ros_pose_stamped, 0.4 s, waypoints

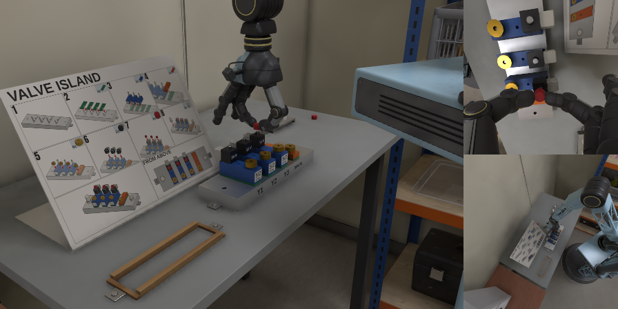R 475 252 112, -1 0 -100, 95 33 -1, 14, tips 0 -21 158, 30 106 171, 0 16 160, -30 105 171. Base. Camera -406 702 460, 84 -37 -39, -40 -91 -1
pose: {position: {x: 0.4754, y: 0.2517, z: 0.1118}, orientation: {x: -0.581, y: -0.814, z: 0.005, w: 0.003}}
gripper: {position: 0.0135}
thumb: {thumb_x: 0.0000, thumb_y: -0.0210, thumb_z: 0.1579}
index: {index_x: 0.0303, index_y: 0.1062, index_z: 0.1708}
middle: {middle_x: 0.0000, middle_y: 0.0158, middle_z: 0.1600}
ring: {ring_x: -0.0303, ring_y: 0.1055, ring_z: 0.1709}
base: {forward: 0.0000, left: 0.0000, turn_left: 0.000}

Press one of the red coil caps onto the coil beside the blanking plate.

pose: {position: {x: 0.4758, y: 0.2508, z: 0.1021}, orientation: {x: -0.581, y: -0.814, z: 0.005, w: 0.004}}
gripper: {position: 0.0000}
thumb: {thumb_x: 0.0000, thumb_y: -0.0189, thumb_z: 0.1568}
index: {index_x: 0.0303, index_y: 0.1066, index_z: 0.1702}
middle: {middle_x: 0.0000, middle_y: 0.0124, middle_z: 0.1582}
ring: {ring_x: -0.0303, ring_y: 0.1053, ring_z: 0.1710}
base: {forward: 0.0002, left: 0.0000, turn_left: 0.000}
